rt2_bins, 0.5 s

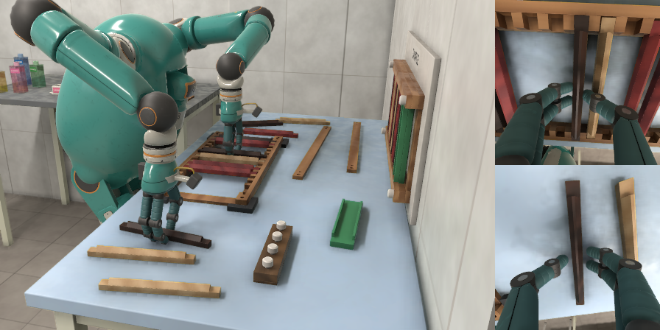R 340 -594 17, 0 0 -100, -14 -99 0, 26, tips 0 -23 145, 12 21 147, -12 20 147. L 355 -147 32, 1 3 -100, -1 -100 -3, 11, tips 0 15 145, 12 -14 146, -12 -13 146. Base. Camera 680 -1344 458, -21 91 -35, 97 23 1

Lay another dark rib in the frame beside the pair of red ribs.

0 128 128 128 128 128 128 255 128 135 129 128 119 128 128 119 128 128 128 128 128 128 128 223 128 137 131 128 120 130 128 120 130 128 128 128
